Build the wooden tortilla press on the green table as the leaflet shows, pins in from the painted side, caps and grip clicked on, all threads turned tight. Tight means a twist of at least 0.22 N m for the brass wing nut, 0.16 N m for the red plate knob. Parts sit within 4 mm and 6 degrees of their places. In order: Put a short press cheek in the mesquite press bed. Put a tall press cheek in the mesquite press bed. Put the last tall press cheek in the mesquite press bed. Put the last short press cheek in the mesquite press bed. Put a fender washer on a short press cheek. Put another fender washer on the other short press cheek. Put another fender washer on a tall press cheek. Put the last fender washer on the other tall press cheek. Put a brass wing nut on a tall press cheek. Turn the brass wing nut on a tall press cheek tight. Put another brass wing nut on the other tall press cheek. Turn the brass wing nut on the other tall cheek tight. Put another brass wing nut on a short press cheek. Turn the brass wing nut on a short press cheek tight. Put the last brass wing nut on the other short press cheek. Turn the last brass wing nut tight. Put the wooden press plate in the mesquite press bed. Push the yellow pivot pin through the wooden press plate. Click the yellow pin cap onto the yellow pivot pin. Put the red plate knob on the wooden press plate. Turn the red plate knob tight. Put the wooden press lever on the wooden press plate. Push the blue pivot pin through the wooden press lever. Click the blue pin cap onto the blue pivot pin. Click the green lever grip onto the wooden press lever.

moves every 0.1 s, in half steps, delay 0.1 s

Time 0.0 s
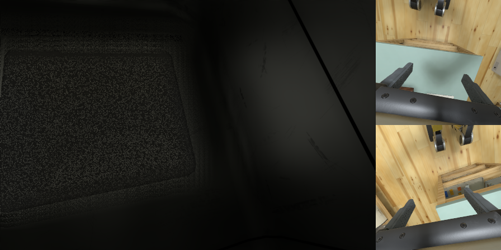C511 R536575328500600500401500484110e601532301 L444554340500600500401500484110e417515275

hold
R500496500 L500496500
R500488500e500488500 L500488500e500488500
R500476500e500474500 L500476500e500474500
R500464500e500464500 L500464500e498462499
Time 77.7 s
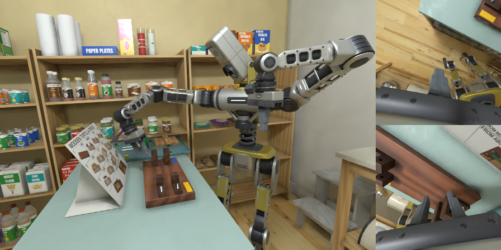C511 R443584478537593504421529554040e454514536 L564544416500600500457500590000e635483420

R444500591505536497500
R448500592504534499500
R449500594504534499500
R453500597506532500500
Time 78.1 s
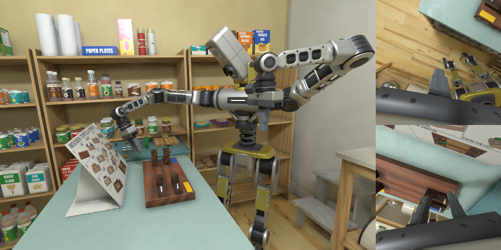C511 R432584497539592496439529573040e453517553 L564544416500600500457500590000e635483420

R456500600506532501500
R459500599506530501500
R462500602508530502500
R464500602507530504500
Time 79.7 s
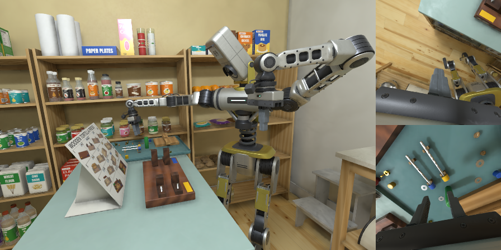C511 R408585588514599492514506599040e472530595 L564544416500600500457500590000e635483420

R495504610511524513500
R495516602511522513500
R495530592511520513500
R495546567508514510500
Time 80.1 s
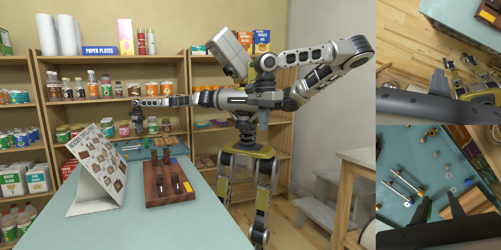C511 R407587611504600497530501595040e476532598 L564544416500600500457500590000e635483420

R498558541505508505500
R498558518501504502500
R499550506
R498530501
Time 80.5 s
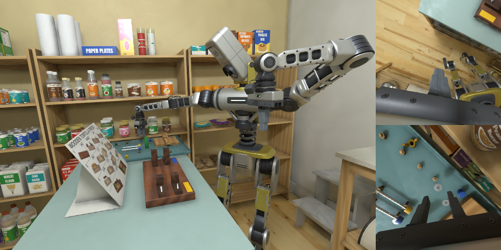C511 R407599619501600500536500593040e475534598 L564544416500600500457500590000e635483420

hold
hold
hold
R502516500
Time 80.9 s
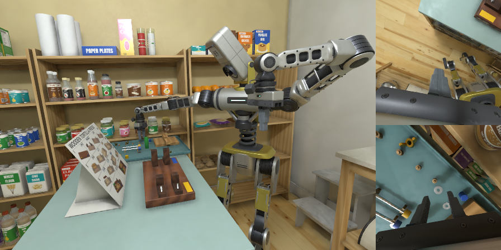C511 R407601619500600500536500593040e474534596 L564544416500600500457500590000e635483420

R502532500e498518493
R500538500
R498536500
R498532500e495522486
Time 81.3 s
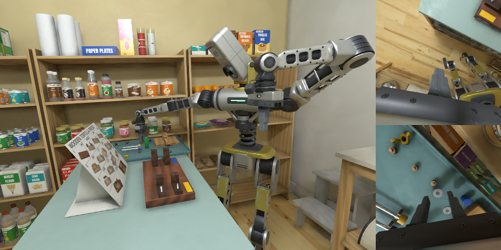C511 R407608619501600500536500593040e473537595 L564544416500600500457500590000e636483420

R498528500e497524487
R502518500e501518490
hold
R500504500500500500495
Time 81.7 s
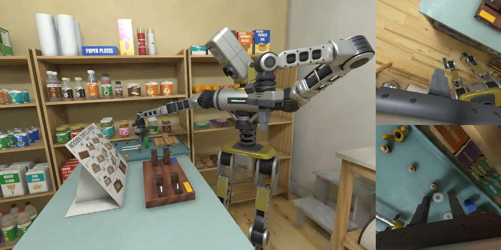C511 R407612619500600500536500593040e472541592 L564543416500600500457500590000e635483420

hold
R500504500500500500495
hold
R502504500500500500495
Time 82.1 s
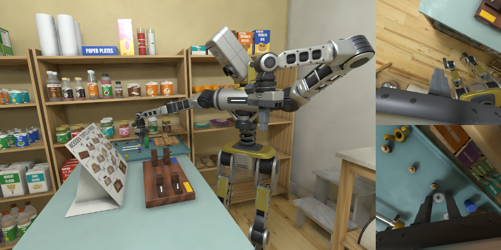C511 R407612618500600500535500594029e472541592 L564544416500600500457500590000e635483420

hold
R501504502500502500495
hold
R500504500500500500495
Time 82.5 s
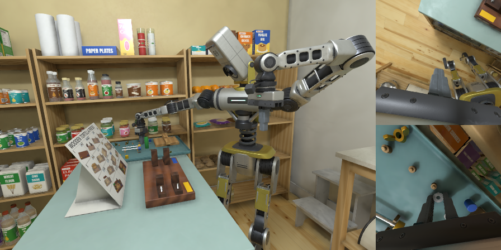C511 R407612618500600500536500593022e472541593 L564544416500600500457500590000e635483420

hold
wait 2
R502474500
R500442500
R499416489500498500500e518472527
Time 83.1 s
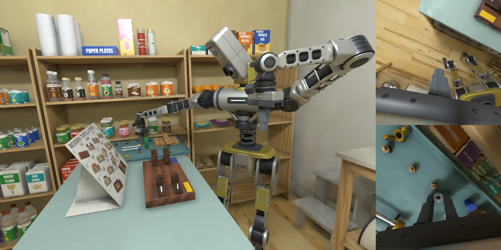C511 R407610618500600500536500593022e473540594 L564544416500600500457500590000e635483420

R500410475500494500500e520480526
R500416452502488500500e525492523
R500432428503484503500
R499452407503478503500
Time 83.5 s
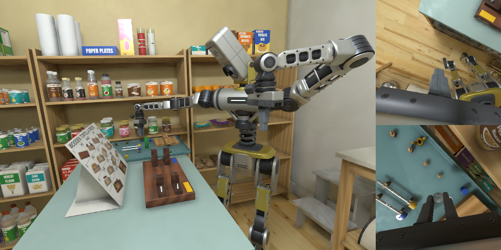C511 R407592613499600501532500595022e478536600 L564544416500600500457500590000e635483420

R501474397503476503500
R501486391503474503500
R503490389503474503500
R505492390501474502500e486500488
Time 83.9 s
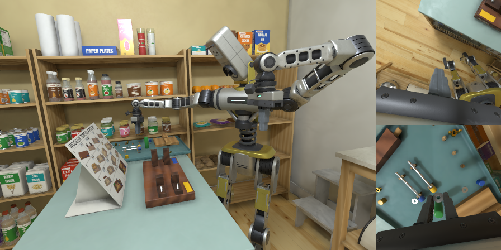C511 R406585593496600504515497599022e480536601 L564544416500600500457500590000e635483420

R507494390501476502500
R511494391501476502500
R513494390501476502500
R515494390501476502500
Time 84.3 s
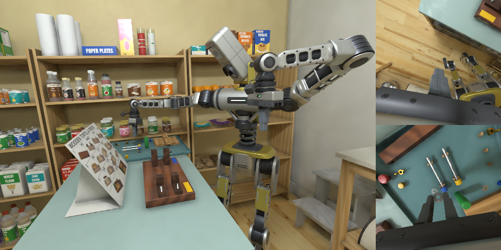C511 R408584569493600505497495600022e476534599 L564544416500600500457500590000e635483420

R517496393502474500500
R521498394502474500500
R521498392501476502500
R525500393502476500500
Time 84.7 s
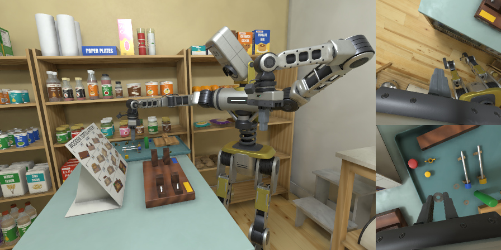C511 R411583546491599505478493597022e470529592 L564544416500600500457500590000e635483420

R527500393500476500500
R528500396500476500500
R531500394500476500500
R535502395500476498500e470468431
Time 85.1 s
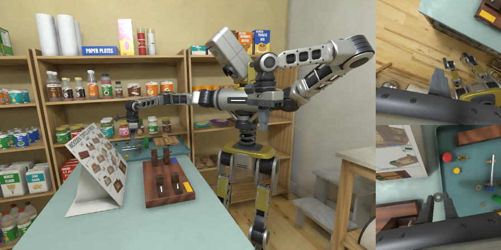C511 R417583523489599505462491592022e462524581 L564544416500600500457500590000e635483420

R537502396500476498500
R536500398500476500500
R540504399500476498500
R544504400500476498500
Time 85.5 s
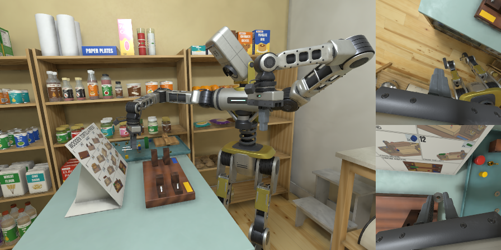C511 R425583501489599504446491583022e456517565 L564544416500600500457500590000e635483420

R546504400500476498500
R548504401499476498500e495484414
R550506401499476496500
R551506404501476496500
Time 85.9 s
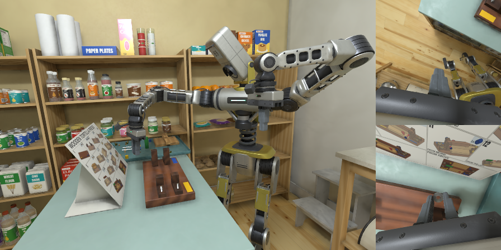C511 R434584479490599503432491572022e453514547 L564544416500600500457500590000e635483420

R553506404501474496500
R557506405499474496500
R558506408499476496500
R562506410499476496500
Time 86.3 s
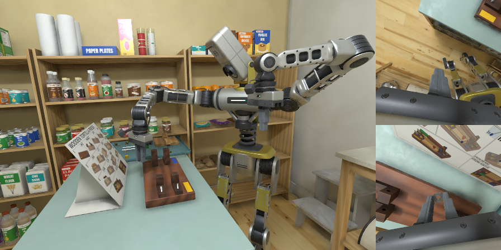C511 R445585459493600502419493558022e455514528 L564544416500600500457500590000e635483420

R562506410499476496500
R564506411499474496500e540506417
R566506411499474496500
R565510415499476496500
